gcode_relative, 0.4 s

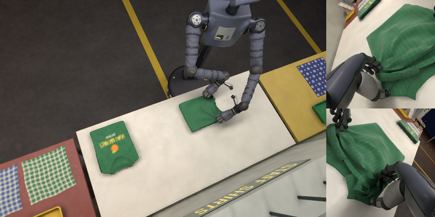R 410 -4 43, 2 -3 -100, 65 -76 4, 52, tips 15 13 125, 21 80 125, 4 81 126, -12 81 122, -28 83 109. L 606 72 42, 2 -4 -100, -38 92 -5, 52, tips 15 -13 125, 21 -81 125, 4 -80 125, -12 -81 121, -28 -82 109. Base. Camera 1115 -584 1584, -35 11 -93, 2 99 11

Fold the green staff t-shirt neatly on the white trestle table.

T1 G91 G1 X-3.0 Y8.2 Z2.6
T2 G91 G1 X-3.2 Y8.0 Z2.7 A-0.6 B-0.4 C0.0 S52.5
